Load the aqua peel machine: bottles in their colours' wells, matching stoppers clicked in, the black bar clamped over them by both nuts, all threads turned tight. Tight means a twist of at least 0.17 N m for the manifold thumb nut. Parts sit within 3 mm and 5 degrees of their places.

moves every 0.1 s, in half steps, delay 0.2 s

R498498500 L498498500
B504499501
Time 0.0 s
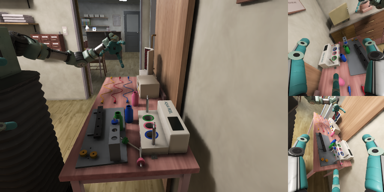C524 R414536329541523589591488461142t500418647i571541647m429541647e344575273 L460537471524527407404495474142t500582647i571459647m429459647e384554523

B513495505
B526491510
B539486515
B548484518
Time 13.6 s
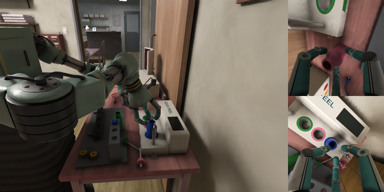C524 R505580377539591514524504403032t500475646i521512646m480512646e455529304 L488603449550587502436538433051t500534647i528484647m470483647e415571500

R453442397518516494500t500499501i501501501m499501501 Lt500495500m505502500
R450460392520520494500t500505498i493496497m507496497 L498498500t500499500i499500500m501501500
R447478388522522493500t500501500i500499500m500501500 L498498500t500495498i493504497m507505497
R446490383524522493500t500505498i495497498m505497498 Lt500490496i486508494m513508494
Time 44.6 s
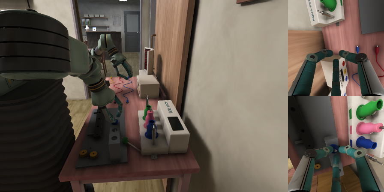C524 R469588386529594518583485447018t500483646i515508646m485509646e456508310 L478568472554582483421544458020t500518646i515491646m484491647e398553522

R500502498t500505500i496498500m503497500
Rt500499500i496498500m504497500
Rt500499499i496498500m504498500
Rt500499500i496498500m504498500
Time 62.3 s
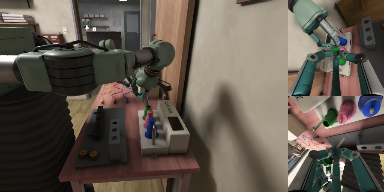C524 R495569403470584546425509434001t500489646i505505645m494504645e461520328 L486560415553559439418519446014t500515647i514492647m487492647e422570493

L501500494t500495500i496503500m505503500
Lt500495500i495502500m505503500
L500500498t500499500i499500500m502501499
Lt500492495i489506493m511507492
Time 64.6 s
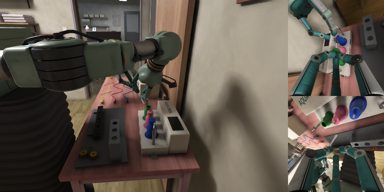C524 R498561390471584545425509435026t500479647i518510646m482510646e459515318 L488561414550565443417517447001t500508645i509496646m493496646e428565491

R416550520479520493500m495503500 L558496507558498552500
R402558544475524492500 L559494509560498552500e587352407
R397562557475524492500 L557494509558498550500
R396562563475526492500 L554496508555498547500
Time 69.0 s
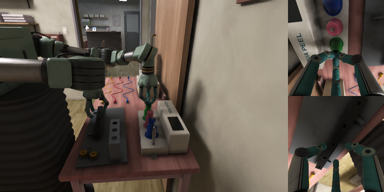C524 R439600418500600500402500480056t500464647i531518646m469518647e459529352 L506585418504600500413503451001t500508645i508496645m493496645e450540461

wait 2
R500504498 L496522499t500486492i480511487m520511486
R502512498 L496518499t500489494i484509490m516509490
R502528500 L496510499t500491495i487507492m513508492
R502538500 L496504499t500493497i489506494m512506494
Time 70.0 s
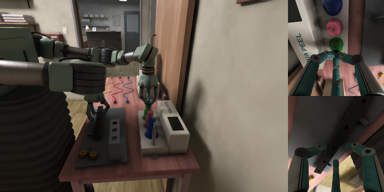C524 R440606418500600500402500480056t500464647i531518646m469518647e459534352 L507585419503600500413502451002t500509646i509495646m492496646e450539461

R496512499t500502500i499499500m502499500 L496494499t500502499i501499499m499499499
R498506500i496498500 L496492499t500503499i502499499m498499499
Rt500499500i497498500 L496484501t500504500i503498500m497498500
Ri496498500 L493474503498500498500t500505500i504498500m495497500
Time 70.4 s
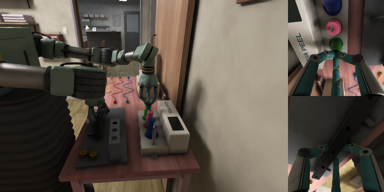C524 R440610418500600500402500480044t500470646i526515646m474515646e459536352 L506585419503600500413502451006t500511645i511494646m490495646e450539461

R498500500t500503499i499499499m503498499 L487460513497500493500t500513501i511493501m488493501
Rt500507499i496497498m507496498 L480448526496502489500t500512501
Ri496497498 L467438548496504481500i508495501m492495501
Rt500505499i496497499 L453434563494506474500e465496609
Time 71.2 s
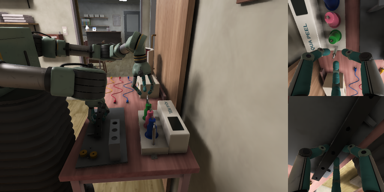C524 R440611418500600500402500480037t500471647i521514646m479514646e458537352 L499571430519598495413514454037t500526646i523487647m477487647e442536485

L422488608490508461500e383560629
L425494606492508463500e373560619
L431496595493508466500e375552599
Ri499496499 L440498583494508470500e381544582
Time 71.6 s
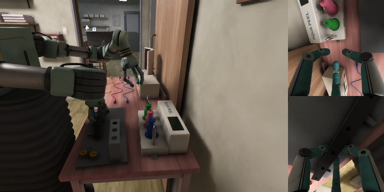C524 R440611418500600500402500480036t500471646i521513646m479514646e458537352 L488568447539591488416531456037t500527646i523487647m477487647e425545507

L455498562495506478500
L468498542495504485500
L483498521498502491500
hold
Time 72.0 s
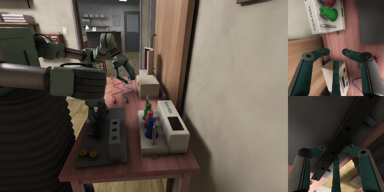C524 R440611418500600500402500480037t500471646i521513646m479514646e459537352 L479568460553583483420542458037t500527646i523487647m477487647e408550518

hold
hold
Rm501496499
hold
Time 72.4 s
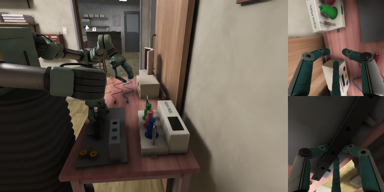C524 R440611418500600500402500480037t500471646i521513646m479513646e459537352 L478568462555582483421544458037t500527646i523487647m477487647e405551520

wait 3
R498492498
R500484498
R507464495500502500500i499495499m500497500
R518442494
R533420489
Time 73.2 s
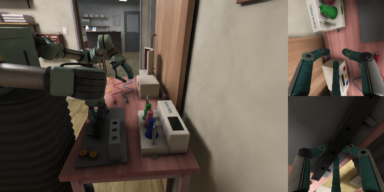C524 R440610418500600500402500480037t500471646i521513646m479513646e459535352 L478568462555582483421544458037t500527646i523487647m477487647e405551520

R544404485500504500500
R557392482500504500500
R564388482500506500500
R568386480
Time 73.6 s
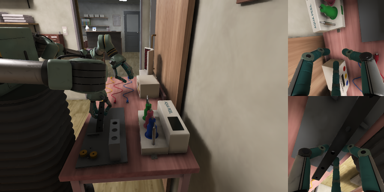C524 R445598416500600500402500482037t500471646i521513646m478513646e460525348 L478568462555582483421544458037t500527646i523487647m477487647e405551520

R568388480500504500500
R577396478500506500500
R585410476500506500500
R598434473500506500500
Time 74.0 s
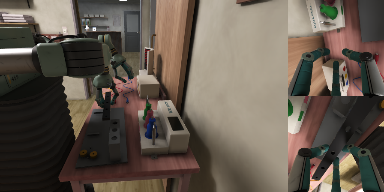C524 R456581414500600500401500484037t500471646i521513646m478513646e460512343 L478568462555582482421544458037t500527646i523487647m477487647e405551520

R607458469500506500500i499496499m500496499
R614482466
R619500465500506498500
R621514466
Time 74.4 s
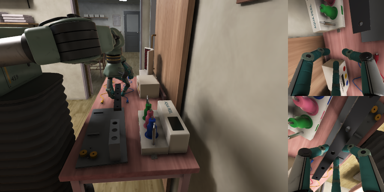C524 R472570410499600500401499488037t500471646i521513646m478513646e460506340 L478568462555582483421544458037t500527646i523487647m477487647e405551520

R620524468500506498500
R614528468
R603528470500504498500
R579522477
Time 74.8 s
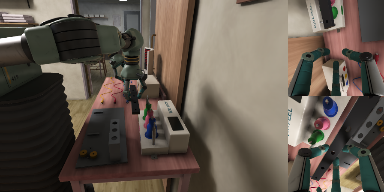C524 R492573405499600500400499491037t500471646i521513646m478513646e460509342 L478568462555582483421544458037t500527646i523487647m477487647e405551520

R553514481500502498500
R527506490
hold
hold
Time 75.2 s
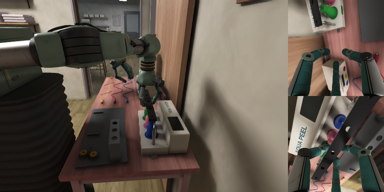C524 R505577401499600500400499492037t500471646i521513646m478513646e460512347 L478568462555582483421544458037t500527646i523487647m477487647e405551520

hold
hold
R497500497
R497502497500502498500
R497506497
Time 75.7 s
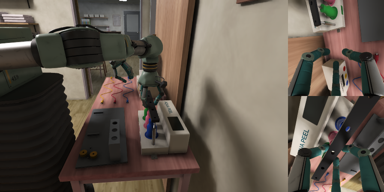C524 R506577401500600500400500492037t500471646i521513646m478513646e460512347 L478568462555582483421544458037t500527646i523487647m477487647e405551520

R497508497
R497512495500500498500
R497514495500500498500
R497516495
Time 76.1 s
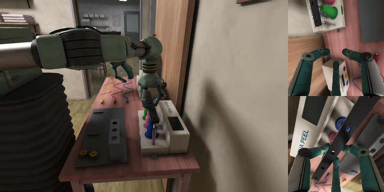C524 R506579401501600500400501493037t500471646i521513646m478513646e460513346 L478568462555582483421544458037t500527646i523487647m477487647e405551520

R497516497
R497512497
R497508497
hold
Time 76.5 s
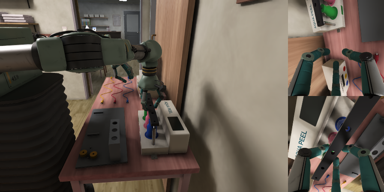C524 R506582401501600500400501493037t500471646i521513646m478513646e460515346 L478568462555582483421544458037t500527646i523487647m477487647e405551520

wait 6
R497496497
hold
hold
R497500497 L494500488502502500500
R497504497 L491504475502504502500
R497510497 L481512449505508507500
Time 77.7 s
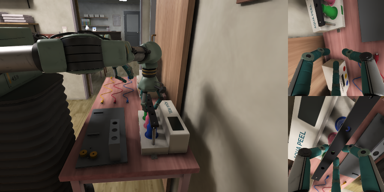C524 R506583401501600500400501493037t500471646i521513646m478513646e460515346 L478568462555582483421544458037t500527646i523487647m477487647e405551520

R497514497 L474520424508510512500
R497514497 L465528402509514514500
R497512497t500505499i499497500m500497500 L458532386511518515500e578504438
Rt500502500i500499500m500499500 L454536377513520517500e584508427
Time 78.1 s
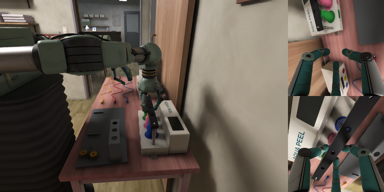C524 R506584401501600500400501493037t500471646i521513646m478513646e460517346 L476571454551584483417542463037t500527646i523487647m477487647e412550516

R497500497t500499500i501500500m499500500 L451538370512522519500
R497496497t500498500i502501500m498501500 L451540370514520520500
R497492497t500497500i503502500m497502500 L453538373512520519500
R497486497t500497500i504502500m496502500 L454538375513520517500e579502395
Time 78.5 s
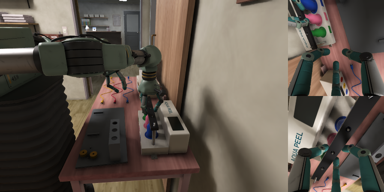C524 R506586401501600500400501493039t500469647i521513646m478513646e460517346 L469577435540590483410536474037t500527646i523487647m477487647e425551504

R495476493t500505500i501500501m500499501 L454536377513520517500e573506387
R490468479502500498500t500505499i497497499m504497499 L453538373512520519500
R484462462504500499500t500503500i499499501m502499501 L451540370512520519500
R476462435509502498500t500502499i498499499m502499499 L451540370512520519500
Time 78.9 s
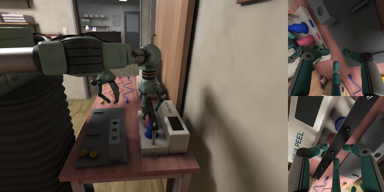C524 R506584400501600500400501493042t500469647i524515646m475514647e461516345 L461584415530595486405528487037t500527646i523487647m477487647e438550486

R468466413511502496500t500505498i495497498m505497498 L451540370512520519500e543512366
R461476391513502497500t500506499i494496498m506496498e489500356 L451538370513520517500e533514362
R457482380513500497500t500499500i500500501m500500501 L452540368513520517500e522522355
R453488371515500497500t500498502i504502502m496503502 L451540370512520519500e512524357
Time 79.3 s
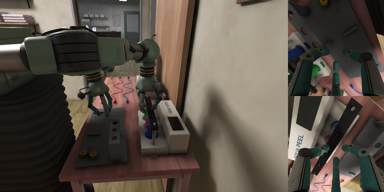C524 R503579391503600505400503494032t500474645i520512645m480512645e460512327 L454591395518598490402518499037t500527646i523487647m477487647e446550465

R452490366515500497500 L452538374512520519500e501526361
R450490368515502497500 L456534386511518517500e492524371
R451490370513502497500 L459532399509518514500e485522384
R452490374513502497500m499500500 L468524423506512510500e485518413
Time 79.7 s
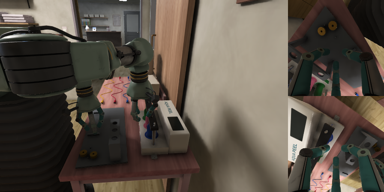C524 R496577370505599513400506494036t500473647i522513646m478513647e453514300 L446598374506600496401507511037t500527646i523487647m477487647e447553442

R454490377513500497500 L477516448505510507500
R454490379513500497500 L488506473
R455490381513500497500
R457492390513502497500
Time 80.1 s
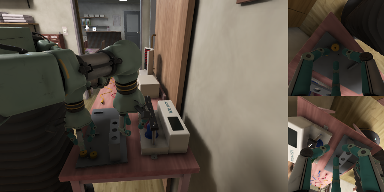C524 R489576350508598520400509496037t500473647i523513647m477514647e441516279 L441602362501600500402500518037t500527646i523487647m477487647e446555430

R463492401511502498500
R472494426509500498500
R481494449
hold
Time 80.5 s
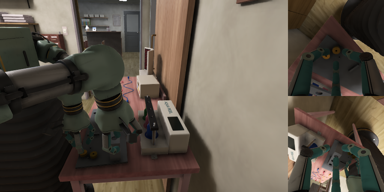C524 R482575332509596527401511497037t500473647i523513647m477514647e426518265 L441602361500600500402500519037t500527646i523487647m477487647e445555429

R494496490500500500500
hold
hold
hold
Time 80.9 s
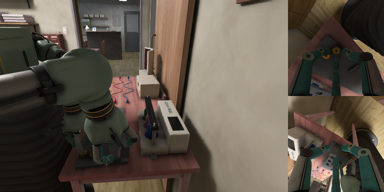C524 R481574327510595529401511497037t500473647i523513647m477514647e423518262 L441602361500600500402500519037t500527646i523487647m477487647e445555430

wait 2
R499498506 L499498504
L499498506
hold
L497498503
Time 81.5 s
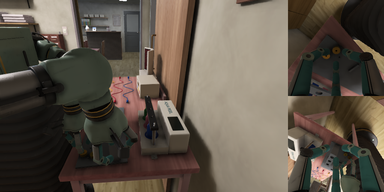C524 R481574327510595529401511497037t500473647i523513647m477514647e424518263 L441602361500600500402500519037t500527646i523487647m477487647e445555430

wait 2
L498504502
L497512503
L497524503500498500500
L497534503
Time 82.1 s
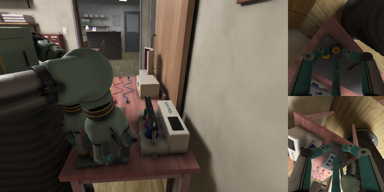C524 R481574328510595529401511497037t500473647i523513647m477514647e424518263 L441603361500600500402500519037t500527646i523487647m477487647e445556430

L497538503e481542502
L497538503t500497501i496502500m504502500
L497530503t500496501i495503500m505503500
L500520502t500495500i495503500m505503500
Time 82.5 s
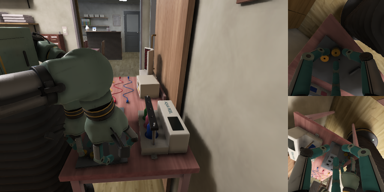C524 R481574328510595529401511497037t500473647i523513647m477514647e424518263 L441608361500600500402500518037t500527646i523487647m477487647e443561430

L500512502t500494500i495503500m505503500
Lt500496498i496502498m505503498
L498502502t500490495i488507493m513507493
Lt500487493i483510490m517510490
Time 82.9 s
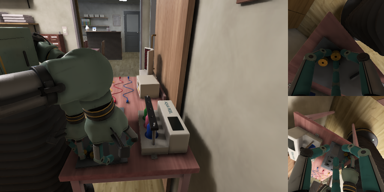C524 R481574328510595529401511497037t500473647i523513647m477514647e424518263 L441612361500600500402500518025t500521647i518490647m482490647e441564431

L498500502t500485493i480511489m520511488
Lt500480490i475514484m525514483
Lt500480489i474515482m526515482
Lt500480489
hold
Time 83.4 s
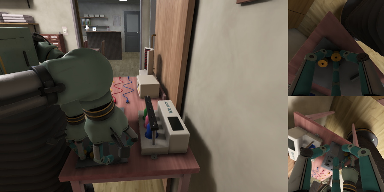C524 R481574328510595529401511497037t500473647i523513647m477514647e424518263 L441613361500600500402500518020t500518645i516491645m484491645e441565431

hold
L498492502
L499484504500498500500
L504468509500494500500
L512450519500486500500
L527428535500472500500e530442529
L540410548500460500500e537422545
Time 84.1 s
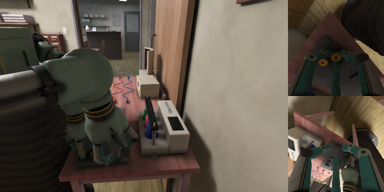C524 R481574328510595529401511497037t500473647i523513647m477514647e424518263 L441610362500600500401500516020t500518645i516491645m484491645e443561431

L550400559500450500500
R495496503 L557398566500444500500
R490496510498496500500 L558396570500440500500
R482496518494488501500 L562394571500438500500e523394571
